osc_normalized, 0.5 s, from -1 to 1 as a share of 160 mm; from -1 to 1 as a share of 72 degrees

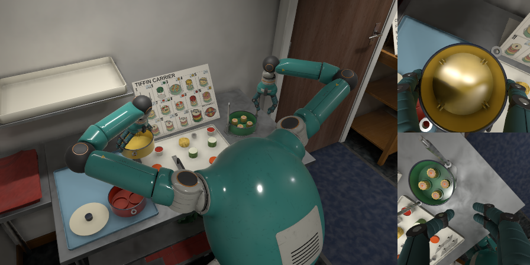R 370 -398 981, 0 0 -100, -81 -58 0, 34, tips 0 -26 145, 12 25 147, -12 26 147. L 525 202 985, 37 9 -92, 22 -98 -1, 126, tips 0 82 141, 12 -79 143, -12 -81 142. Base. Camera -433 525 1844, 63 -43 -65, -57 -82 -1

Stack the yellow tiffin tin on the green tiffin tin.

[0.000, 0.000, 0.000, 0.000, 0.000, 0.000, 0.47, 0.000, 0.000, 0.000, 0.000, 0.000, 0.000, 0.000, 0.000, 0.000, -0.194, -0.752, 0.304, -0.006, -0.011, -0.130, -1.00, 0.000, 0.000, 0.000, 0.000, 0.000, 0.000, 0.000, 0.000, 0.000, 0.000, 0.000, 0.000]
